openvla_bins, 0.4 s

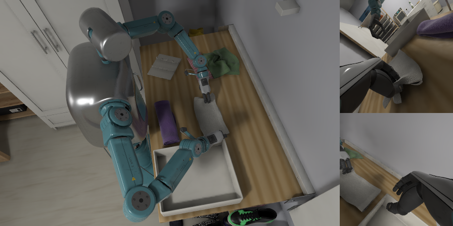R 199 118 1055, 15 21 97, 92 -40 -6, 34, tips 15 22 124, 21 72 125, 4 72 125. L 207 -77 1336, 20 68 71, -18 -68 71, 7, tips 15 -38 123, 21 -59 125, 4 -60 125. Base. Camera 1915, -11 -54 -84

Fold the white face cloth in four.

128 128 128 128 128 128 92 128 128 128 128 128 128 128 128 128 129 131 113 121 130 129 0 128 128 128 128 128 128 128 128 128 128 128 128
